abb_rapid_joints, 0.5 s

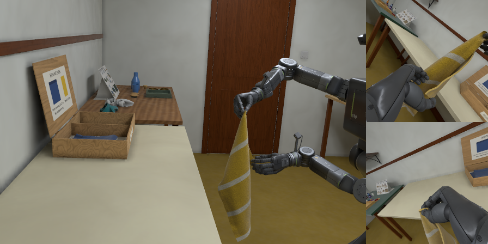R joints 110 42 -116 103 28 -14 142, 567 -31 1131, 13 86 -50, 99 -7 12, 0, tips 17 42 124, 23 53 126, 5 48 126, -13 47 122, -28 49 109. L joints 18 3 -59 96 -61 -73 159, 492 -36 917, 87 -47 -18, -47 -88 0, 51, tips 15 -14 124, 21 -80 125, 4 -81 125, -13 -81 122, -27 -81 109. Torso joints 326. Base. Camera 940 1459 1447, -8 -97 -24, -100 7 5
T_ROB_R: MoveAbsJ [110.0,41.8,-115.9,103.0,28.1,-13.7,142.0], vmax, fine, tool0;
T_ROB_R: g_MoveTo 0.0;
T_ROB_R: Set_thumb [16.6,41.6,124.2];
T_ROB_R: Set_index [22.5,53.0,126.5];
T_ROB_R: Set_middle [4.9,48.4,125.8];
T_ROB_R: Set_ring [-12.6,47.2,121.9];
T_ROB_R: Set_little [-27.7,48.8,108.8];
T_ROB_L: MoveAbsJ [17.7,3.3,-59.0,96.1,-61.4,-72.5,158.9], vmax, fine, tool0;
T_ROB_L: g_MoveTo 51.4;
T_ROB_L: Set_thumb [15.1,-14.1,124.3];
T_ROB_L: Set_index [20.9,-80.4,125.2];
T_ROB_L: Set_middle [4.0,-80.5,125.1];
T_ROB_L: Set_ring [-12.5,-81.0,121.7];
T_ROB_L: Set_little [-27.0,-81.5,109.1];
Set_torso [326.5];
Set_base [0.0,0.0,0.0];

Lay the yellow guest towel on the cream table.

T_ROB_R: MoveAbsJ [110.4,41.8,-116.1,103.0,28.4,-13.7,142.1], vmax, fine, tool0;
T_ROB_R: g_MoveTo 0.6;
T_ROB_R: Set_thumb [21.1,82.0,99.1];
T_ROB_R: Set_index [18.4,26.0,113.3];
T_ROB_R: Set_middle [4.9,36.4,118.8];
T_ROB_R: Set_ring [-12.6,48.0,121.7];
T_ROB_R: Set_little [-27.6,48.6,108.7];
T_ROB_L: MoveAbsJ [12.5,20.3,-58.7,113.6,-54.3,-67.5,156.2], vmax, fine, tool0;
T_ROB_L: g_MoveTo 60.0;
T_ROB_L: Set_thumb [15.2,-9.7,124.2];
T_ROB_L: Set_index [20.9,-84.6,125.1];
T_ROB_L: Set_middle [4.0,-84.7,125.0];
T_ROB_L: Set_ring [-12.5,-85.3,121.7];
T_ROB_L: Set_little [-27.9,-86.9,109.0];
Set_torso [325.5];
